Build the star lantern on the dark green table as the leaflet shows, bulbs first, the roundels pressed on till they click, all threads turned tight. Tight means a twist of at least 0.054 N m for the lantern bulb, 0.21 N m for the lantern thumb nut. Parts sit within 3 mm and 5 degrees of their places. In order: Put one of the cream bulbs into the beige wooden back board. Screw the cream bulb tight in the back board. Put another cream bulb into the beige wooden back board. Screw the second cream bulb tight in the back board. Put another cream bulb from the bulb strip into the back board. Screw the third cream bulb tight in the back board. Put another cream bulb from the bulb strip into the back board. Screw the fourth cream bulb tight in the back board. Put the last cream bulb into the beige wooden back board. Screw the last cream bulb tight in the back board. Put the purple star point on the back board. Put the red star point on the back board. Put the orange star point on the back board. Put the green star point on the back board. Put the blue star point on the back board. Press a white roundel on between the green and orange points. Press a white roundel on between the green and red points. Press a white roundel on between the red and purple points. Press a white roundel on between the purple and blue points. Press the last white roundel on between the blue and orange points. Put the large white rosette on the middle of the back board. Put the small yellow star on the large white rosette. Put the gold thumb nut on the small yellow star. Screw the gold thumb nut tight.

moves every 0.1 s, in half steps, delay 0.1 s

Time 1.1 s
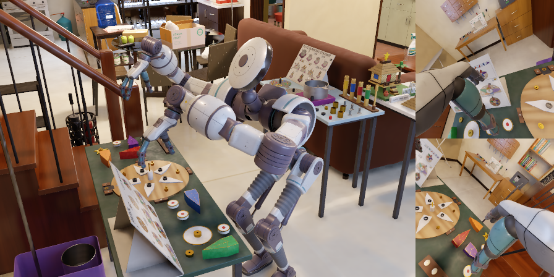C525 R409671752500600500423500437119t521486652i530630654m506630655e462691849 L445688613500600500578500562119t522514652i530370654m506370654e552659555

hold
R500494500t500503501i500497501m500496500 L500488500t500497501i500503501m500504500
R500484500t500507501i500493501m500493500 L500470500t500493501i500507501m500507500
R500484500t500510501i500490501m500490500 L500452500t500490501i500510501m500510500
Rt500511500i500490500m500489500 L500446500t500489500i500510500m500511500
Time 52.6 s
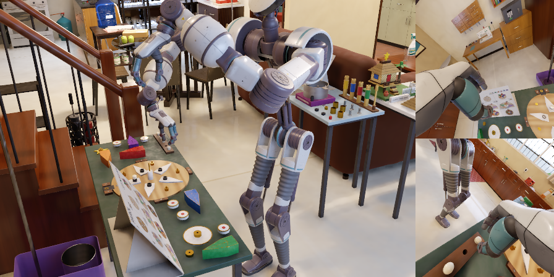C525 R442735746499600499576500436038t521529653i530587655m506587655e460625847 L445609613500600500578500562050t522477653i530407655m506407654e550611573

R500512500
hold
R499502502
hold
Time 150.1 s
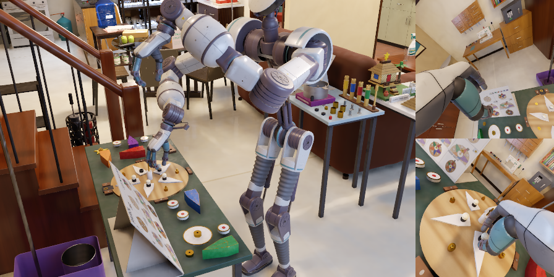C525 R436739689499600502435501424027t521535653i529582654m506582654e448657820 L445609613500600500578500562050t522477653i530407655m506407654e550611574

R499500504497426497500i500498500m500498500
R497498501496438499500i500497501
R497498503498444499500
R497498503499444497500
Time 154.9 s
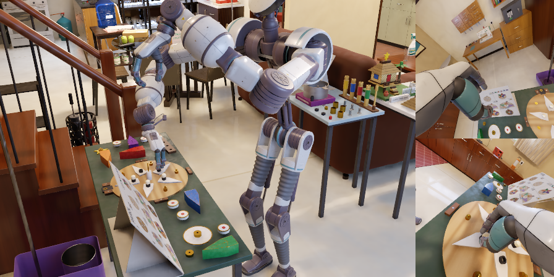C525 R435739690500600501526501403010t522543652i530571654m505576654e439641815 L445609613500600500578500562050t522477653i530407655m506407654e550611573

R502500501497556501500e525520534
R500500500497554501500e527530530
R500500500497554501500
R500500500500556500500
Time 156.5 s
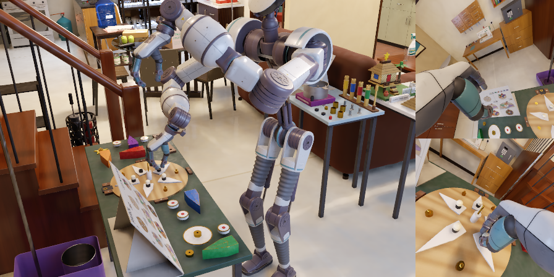C525 R435740688500600499402500480009t522544653i530572655m506576654e450673808 L445609613500600500578500562050t522477653i530407655m506407654e550611573

R500500504503498499500t499503499i500497499m500498499
Rt500499500i500501500m500501500
R500500506502494501500
R502500507502482501500t500499500i500501500m500501500
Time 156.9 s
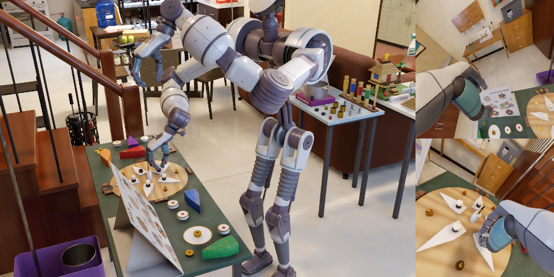C525 R435740688500600500402500478012t523542653i530573655m505577654e449672808 L445609613500600500578500562050t522477653i530407655m506407654e550611573

R502500505502468501500i500501500m500501500
R500500504500444500500t500498500i500501500m500502500e490444546
R502500505500422500500t500496500i499503499m500504500
R502500507500414500500
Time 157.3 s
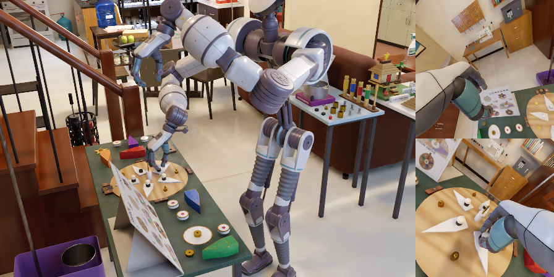C525 R435740689500600501418500443017t523540653i530577655m505579654e448662816 L445609613500600500578500562050t522477653i530407655m506407654e549611573

R502500505498414499500t500498500i499502499m500501500
R500498504498420499500m500499500
R499498504498430499500
R497498503496440499500i500499500e484454502
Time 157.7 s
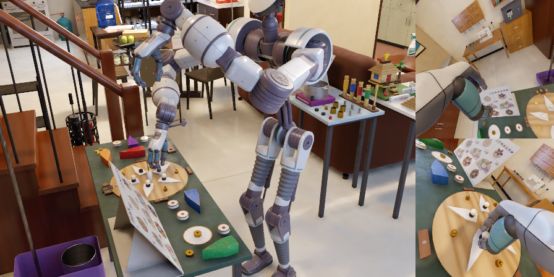C525 R436740690499600501462501407020t523538653i529579654m505580654e446650822 L445609613500600500578500562050t522477653i530407655m506407654e549611573

R497500501499444497500i501499500
R497500501499444497500
R497500501499446497500e480470481
R497500503500446500500t499499500i500501500
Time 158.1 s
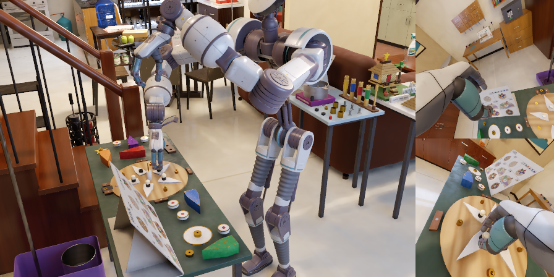C525 R435740690500600500502500400020t523538653i530578654m505579654e442643820 L445609613500600500578500562050t522477653i530407655m506407654e549611573

R497498501500446500500
R500500500501444498500
R498500499501436498500
R498500499500428500500e477508450
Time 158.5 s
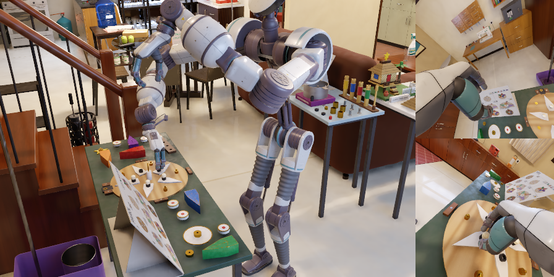C525 R435739690499600500543500410021t522537653i530579654m505579654e439643814 L445609613500600500578500562050t522477653i530407655m506407654e549611573

R498500499500422500500t500499500
R496500499502408501500
R496500499504394500500e469524399
R495498496504388500500
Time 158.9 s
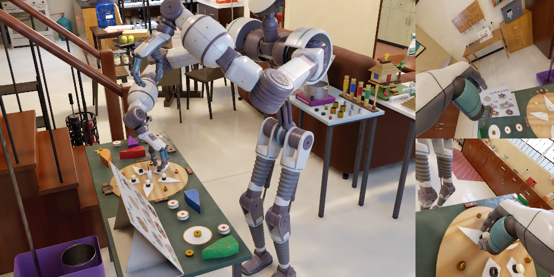C525 R434739691499600499589500455022t522537653i530579654m505579654e433647799 L445609613500600500578500562050t522477653i530407655m506407654e549611573

R496500494504386500500e470510385
R498502495504386501500
R498498493504386501500e480498393
R500498494504386501500
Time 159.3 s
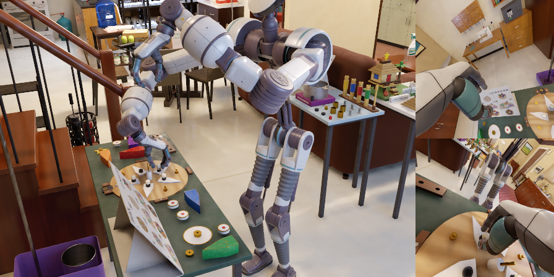C525 R434739690500600498593500536022t522537653i530579654m505579654e428649778 L445609613500600500578500562050t522477653i530407655m506407654e549611573

R500498496505388504500
R501500496505402504500e492486434
R500498496504420501500
R500498496504448501500
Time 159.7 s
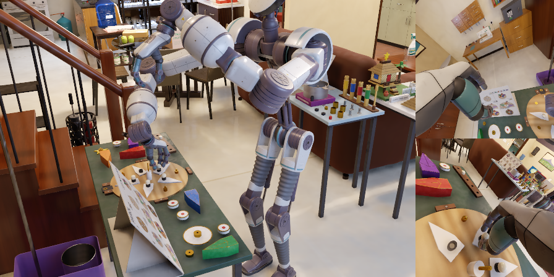C525 R433739689500600499547501588022t522537653i530579654m505579654e427646765 L445609613500600500578500562050t522477653i530407655m506407654e550611573

R503500499502472501500
R502500501502488501500
hold
hold
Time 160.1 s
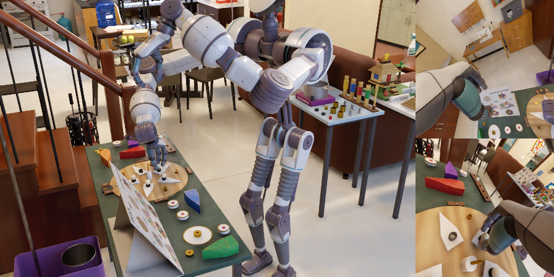C525 R434739689500600500536500593022t522537653i530579654m505579654e427646763 L445609613500600500578500562050t522477653i530407655m506407654e550611573

hold
R498500499t500502500i500498500m500497500
Rt500504500i500496500m500495500
R498500499500502500500
R500502500500506500500t499503500i500496500m500495500
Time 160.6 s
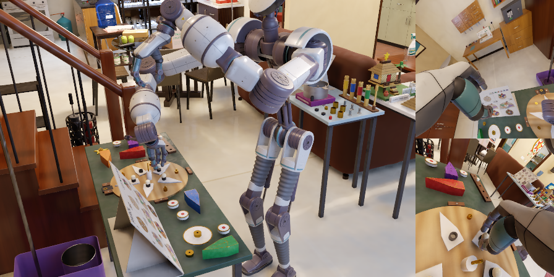C525 R433739689500600500536500593016t522540653i530576654m505576655e427646763 L445609613500600500578500562050t522477653i530407655m506407654e550611573

R500502500500516500500t499503500i500496500m500499500
R499500502500530500500t500503500i500496500
R499500502500552500500t500501500i499500500m501498499
R499502504498572499500t501504499i500498499m501496499e503508536
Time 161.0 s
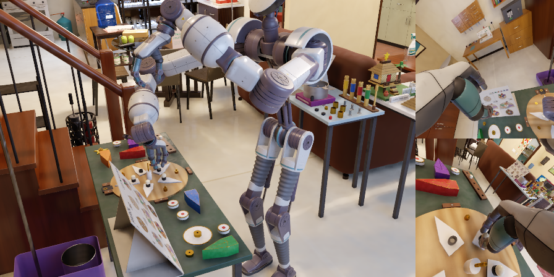C525 R433739689500600501557500582013t521541653i530573655m505575655e427647765 L445609613500600500578500562050t522477653i530407655m506407654e550611573

R500502504498592499500t501507497i500497498m501495498
R500500504498608499500t501508497i500495498m500495498e509508575
R500500504498614499500t501509497m500495498
R500500504496616499500i500495499m500495498e518498602
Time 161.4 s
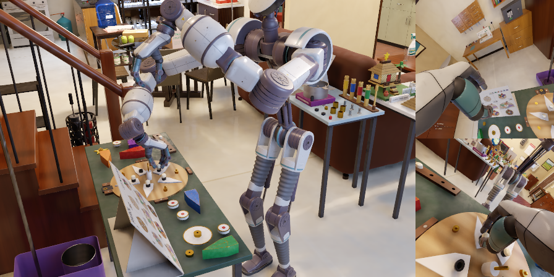C525 R434739690499600501598501521011t522542652i530573654m506574655e429649779 L445609613500600500578500562050t522477653i530407655m506407654e550611573

R500500504496616499500
R501500503496614499500
R501500503496610500500e530480609
R501500503496606500500
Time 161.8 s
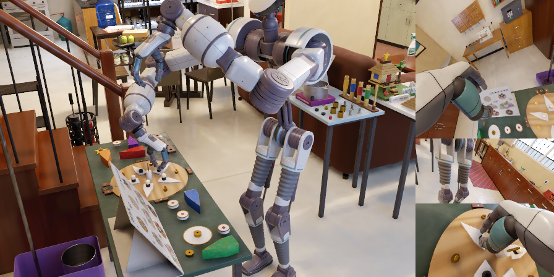C525 R435740690500600502581502442010t522543652i530572654m506574655e434647801 L445609613500600500578500562050t522477653i530407655m506407654e550611573

R501500503496590500500
R501500503494570500500e520476558
R499500502496560500500
R499500502497558501500
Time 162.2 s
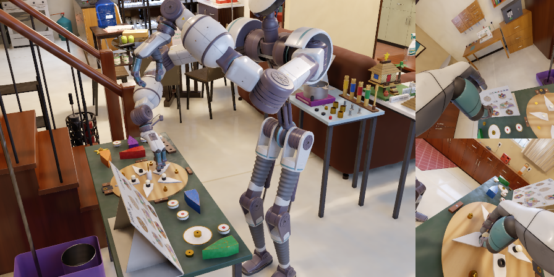C525 R435740690500600501536501407010t522543652i530573654m506575655e438642814 L445609613500600500578500562050t522477653i530407655m506407654e550611573

R502500501497558501500e520502536
R502500501497556501500e526522536
R501500503497554501500e529530531
R501500503499554502500
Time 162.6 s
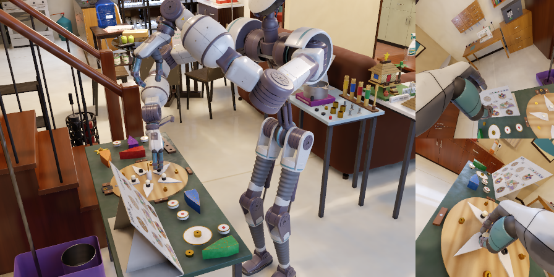C525 R435740689501600500495500400010t522543652i530573654m506575655e443645820 L445609613500600500578500562050t522477653i530407655m506407654e550611573

R500500500499556502500
R500500500499560502500i499494498m500493498
R500500500499562502500
R500500500499564502500
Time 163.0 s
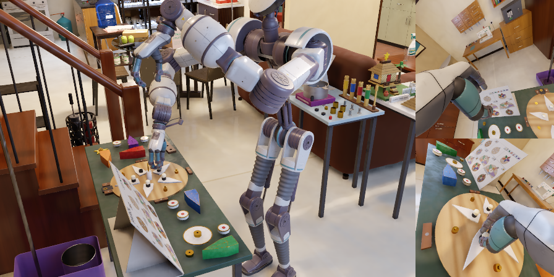C525 R435740689501600500454500411010t523543652i530573654m505574655e447652822 L445609613500600500578500562050t522477653i530407655m506407654e550611573

R500500500502578501500e511556478
R498500499502592501500
R498500499501594503500
R498498499501586503500t498507498e509578435
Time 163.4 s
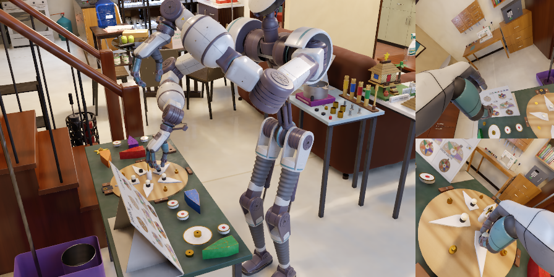C525 R435740688501600499411501455010t523543652i530573654m505573655e449666815 L445609613500600500578500562050t522477653i530407655m506407654e550611573

R499498502503558503500
R499498502503526503500
hold
hold
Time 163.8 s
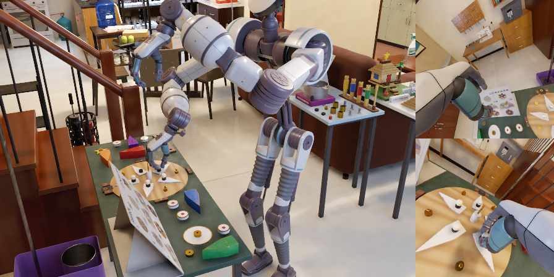C525 R435740688500600499402500481010t523543652i530573654m505573655e450673808 L445609613500600500578500562050t522477653i530407655m506407654e550611573

R501498503502498501500t498505499i500496499m501497499
Rt500501500i500499500m500499500
R501498503502498501500t500499500i500501500m500501500
R501498503502494501500
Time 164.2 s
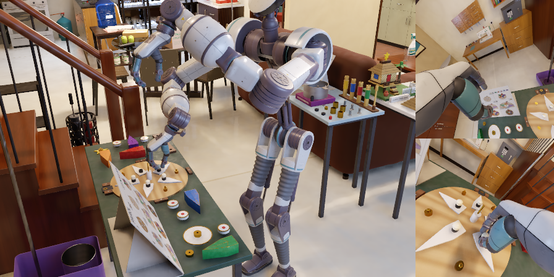C525 R435740688500600500402500480012t524542653i530574655m505574655e450673808 L445609613500600500578500562050t522477653i530407655m506407654e550611573

R501500503500482500500t499499500i500501500
R500500504500468500500t499499500i500501500m500501500
R500498504500444500500t499496500i500503500m500504500
R501500503500422500500t500496500i499503500e489426554
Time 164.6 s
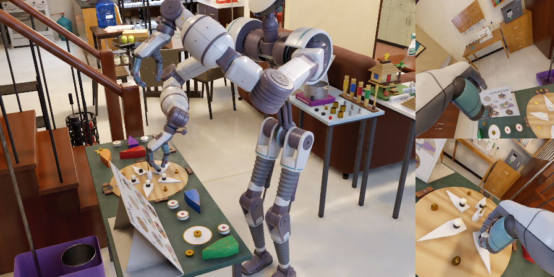C525 R435740689500600500410500457016t523540653i530576655m505576655e449667814 L445609613500600500578500562050t522477653i530407655m506407654e550611573

R500500504500414500500t500498500i499503499
R500498504498414499500t500501500i500501500
R500498504498418499500
R499498504498430499500i500499500
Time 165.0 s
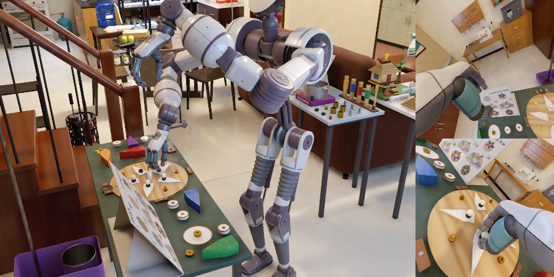C525 R435740689499600501452501413020t523539653i530579655m505579655e447653822 L445609613500600500578500562050t522477653i530407655m506407654e550611573

R499498502498440499500
R499500502498444499500t500499500i500500499m500501500
R497500501498444499500e477464487
R497500503499446497500i500501500
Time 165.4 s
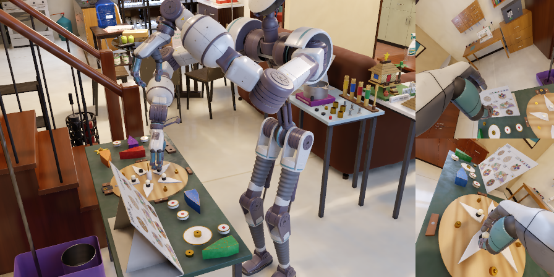C525 R435740690499600500492500400020t523539653i530578654m505579655e443645821 L445609613500600500578500562050t522477653i530407655m506407654e549611573

R496498500501446498500
R496498499500446500500t499499500
R498500499500444500500
R499500502501436498500e481506460
